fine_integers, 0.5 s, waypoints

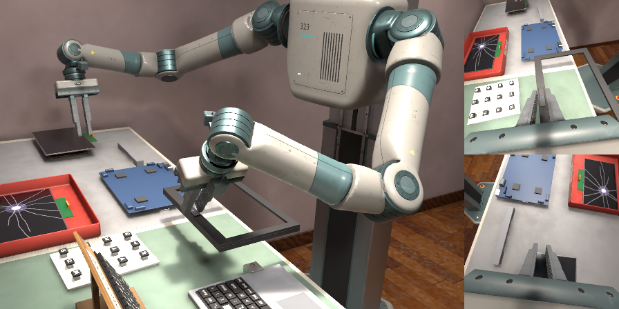R 568 -569 76, 7 38 -92, 99 -17 0, 21. L 620 96 88, -12 -59 -80, -98 20 0, 22. Base. Camera 1152 838 531, -61 -71 -34, -76 64 3
56791,-56925,7599,-21823,-18375,-4430,2134,62040,9587,8771,16367,-20002,5516,2182,0,0,0

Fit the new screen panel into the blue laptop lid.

49005,-69593,6212,-22307,-18924,-3398,2434,62023,9603,8791,16374,-19999,5521,0,-6,9,1
